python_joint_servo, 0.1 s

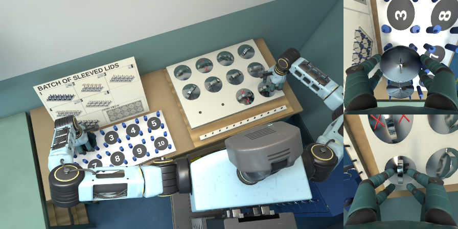R joints 64 55 -72 91 75 -86 28, 501 -296 903, 0 0 -100, 99 11 0, 25, tips 19 -20 131, 19 21 131, -19 21 132, -19 -20 131. L joints 18 109 -55 97 109 -54 2, 307 573 895, 0 -2 -100, -97 -24 0, 76, tips 19 46 131, 19 -47 131, -19 -47 131, -19 46 131. Torso joints 733. Base. Camera -45 227 2057, 36 -3 -93, -10 -100 0
right.servo_j([1.117, 0.961, -1.261, 1.594, 1.316, -1.510, 0.494])
right.gripper.move(0.025)
right.move_thumb(0.019, -0.020, 0.131)
right.move_index(0.019, 0.021, 0.131)
right.move_middle(-0.019, 0.021, 0.132)
right.move_ring(-0.019, -0.020, 0.131)
left.servo_j([0.315, 1.904, -0.964, 1.691, 1.898, -0.935, 0.042])
left.gripper.move(0.076)
left.move_thumb(0.019, 0.046, 0.131)
left.move_index(0.019, -0.047, 0.131)
left.move_middle(-0.019, -0.047, 0.131)
left.move_ring(-0.019, 0.046, 0.131)
torso.move(0.733)
base.move(0.000, 0.000, 0.000)

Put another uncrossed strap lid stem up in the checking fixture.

right.servo_j([1.080, 0.949, -1.275, 1.571, 1.291, -1.461, 0.497])
right.gripper.move(0.024)
right.move_thumb(0.019, -0.020, 0.130)
right.move_middle(-0.019, 0.021, 0.131)
right.move_ring(-0.019, -0.021, 0.130)
left.servo_j([0.301, 1.855, -0.978, 1.657, 1.884, -0.905, 0.034])
left.gripper.move(0.061)
left.move_thumb(0.019, 0.037, 0.132)
left.move_index(0.019, -0.032, 0.131)
left.move_middle(-0.019, -0.032, 0.131)
left.move_ring(-0.019, 0.033, 0.132)
